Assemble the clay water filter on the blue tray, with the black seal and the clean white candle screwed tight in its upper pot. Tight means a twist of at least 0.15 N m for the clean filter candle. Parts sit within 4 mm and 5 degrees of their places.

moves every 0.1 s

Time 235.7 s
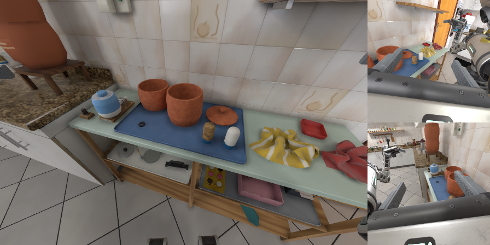C542 R558513280413507548547484587110e606581250 L435519282595508530529510405110e390580236

hold
R500498500 L500498500
R500491500e500491500 L500491500e500491500
R500483500e499483500 L500483500e501483500
R500477500e501477500 L500477500e500477500
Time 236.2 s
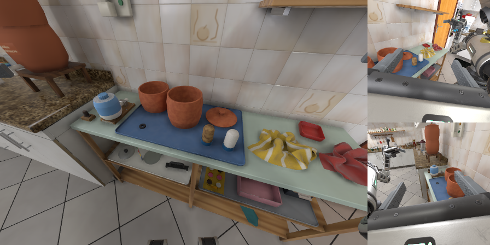C542 R558512280413507548547484587110e607582250 L435518282595508530529510405110e390581236

R500474500e505473501 L500473500e497474501
R500474500e504474501 L500474500e497475501
R500478500e500478500 L500478500e500478500
R500479500e499480500 L500480500e501480500
R500480500e499480500 L500480500e501480500
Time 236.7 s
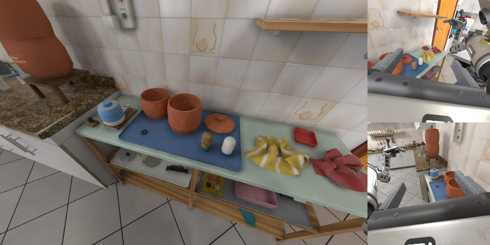C542 R558511280413507548547484587110e608580250 L435517282595508530529510405110e389580236

R500482500e497483499 L500482500e502482499
R500489500e494489498 L500488500e504487498
R500496500e495496499 L500496500
hold
hold
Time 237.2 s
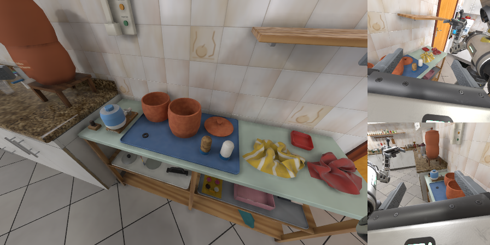C542 R558513280413507548547484587110e606581249 L435519282595508530529510405110e391580235

hold
hold
R495503511498502499500 L504507508498499502500
R490506523496505498500 L509515517495497504500
R485511536493508496500 L514522526493494506500
R482515543491511495500 L516526532492493507500
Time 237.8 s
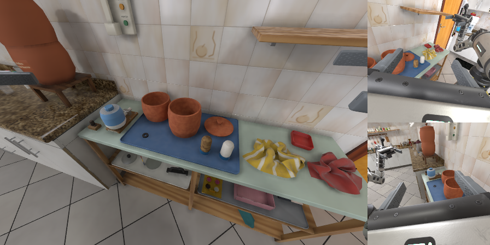C542 R554516289416513553552488585110e608579249 L438524288593515533533506406110e390580235

R481520547491512495500 L518529535491492508500
R482524547491512495500 L519531536491491508500
R482528546491512495500 L520532536491490508500
R483531544491512495500e509483509 L520532536492490508500
R485534542491512496500e503487515 L520532535492489508500
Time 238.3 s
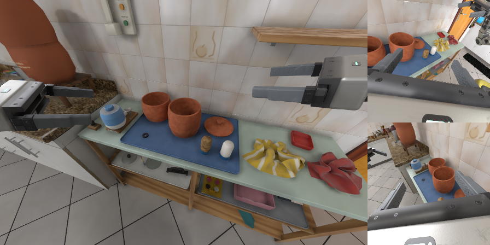C542 R544529313431531566568496573110e615570250 L449541307584534543547497412110e386574236

R486536541491512496500e497493519 L520532535492488507500
R486539538491511495500e490499523 L521532534493488507500
R487541536491511495500 L522532534494488506500e508500526
R487543534492511496500 L522532533494487506500e515507530
R488544533492511496500 L522531532494486506500e520511531
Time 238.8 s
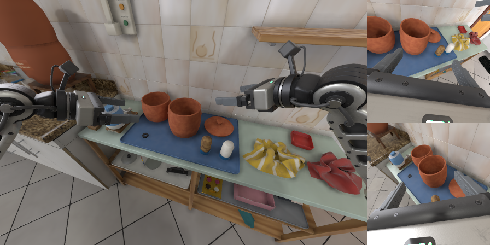C542 R537550334448547572581500558110e609571261 L460559325568550554565493425110e388572248

R489545530492510496500 L522530531495486505500
R489545527492510496500 L521528530496487504500
R491540523493509496500 L518525526497489504500
R493533518495507497500 L515520521498491503500
R495524512496504498500 L511514515499493502500
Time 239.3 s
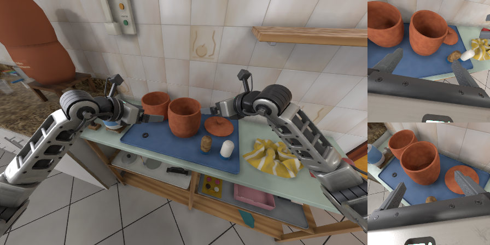C542 R532572347464559572590501544110e598578268 L470573340550559563580494441110e400578260

R497515507497502499500 L507509509499495502500
R499507503499501499500 L503504504
R500502501
L500500500
hold
hold
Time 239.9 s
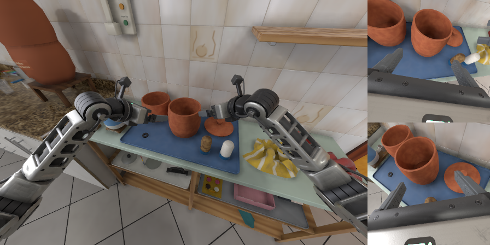C542 R531576349466561571591501542110e596579269 L472575342547560565583495445110e403580263

B500500505
B500500514
L500500500 B500500524
R499500500 L499500500 B500500534
R499500500 B500500543
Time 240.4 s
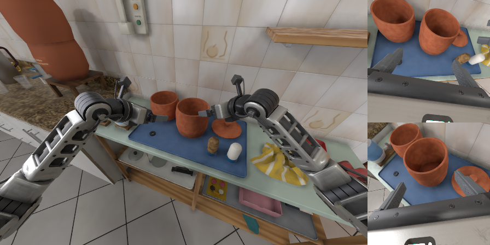C542 R531576349466561571591501542110e596579267 L472575342547560565583495445110e404580264

R498500500 L499500500500499500500 B500500552
B500500559
B500500566
B500500571
L499500500 B500500575
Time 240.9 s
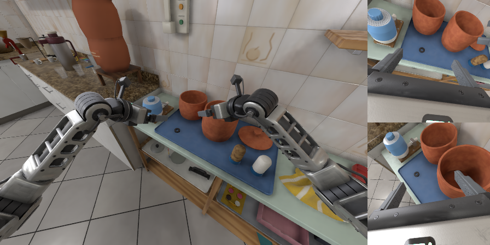C542 R530576349466561571591501542110e597579266 L472575342546560565584495445110e405580265

B500500578
B500500580
R499500500 B500500581
B500500581
B500500579
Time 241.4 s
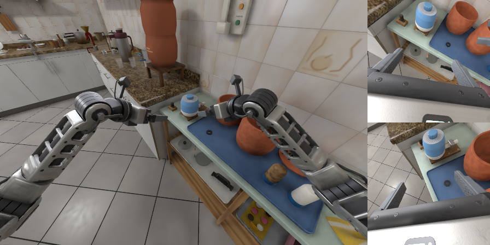C542 R530576349466562571591501542110e597579266 L472576342546560565584495445110e405580265

B500500575
B500500570
R501500500 B500500565
B500500558
B500500550
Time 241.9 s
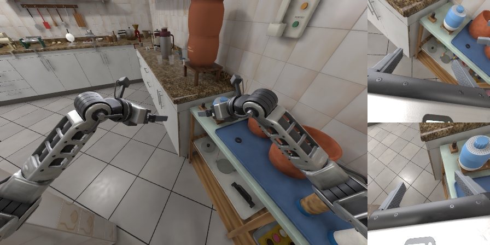C542 R530576349466561571591501542110e595579269 L472575342546560565584495445110e403580262

L501500500 B500500542
R501500499 B500500533
L501500500 B500500524
R501500500 B500500513
R502500500 L501500500 B502500504
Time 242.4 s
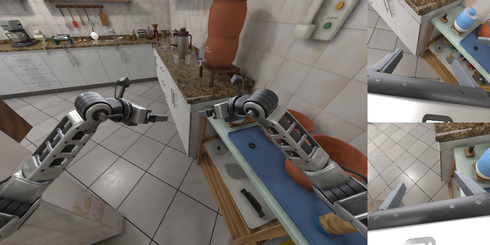C542 R530576349466561571591501542110e596579269 L472576342546560565584495445110e404580263

B512500500
L501500501 B527500500
B543500500
B553500500
B557500500
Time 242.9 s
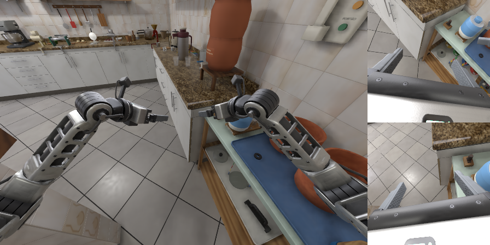C542 R531576349466561571591501542110e596579265 L472575342546560565584495445110e404580259

L500500500500501500500 B554500500
B547500499
B535500499
B520500500
B506500499
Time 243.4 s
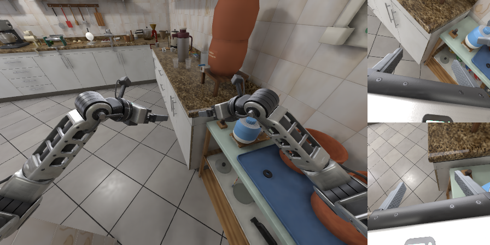C542 R531576349466562571591501542110e596579268 L472576342547560565583495445110e404580262

B500500493
B500500485
B503500476
R501501501500501500500 L501501501 B505500467
B506500459
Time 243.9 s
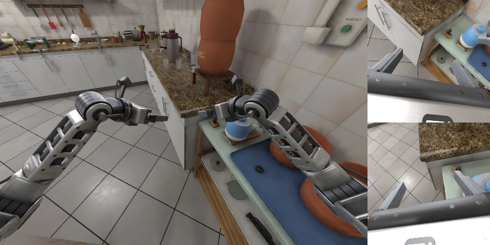C542 R531576349467561572591501541110e595579270 L472576342547560565583495445110e403580261

B507500452
L501500500 B508499445
R501500500 B509499438
B510499433
B510500428
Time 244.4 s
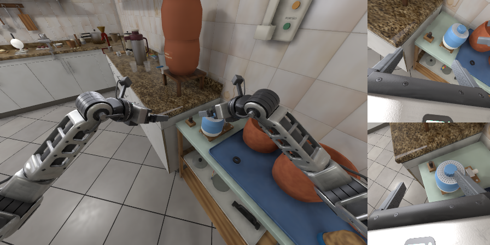C542 R531576349467561572591501541110e594579271 L473576342547560565583495445110e403580260

L500500500 B510500424
B511499421
B511499419
B511499418
B511499417
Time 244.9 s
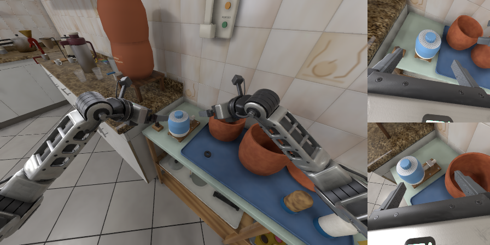C542 R531576349467561572591501541110e594579271 L473576342547560565583495445110e402580259

B512499418
B512499419
B511499422
B510500425
B509500429
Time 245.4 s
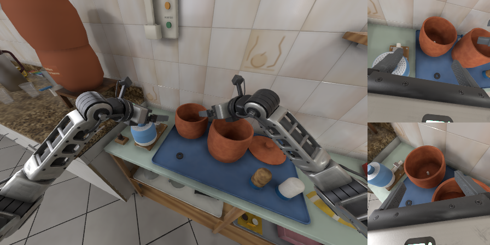C542 R531576349467561572591501542110e594579271 L473576342546560565583495445110e403580260

B509499434
B508499440
B508500446
B507500453
R499500500 B505500461
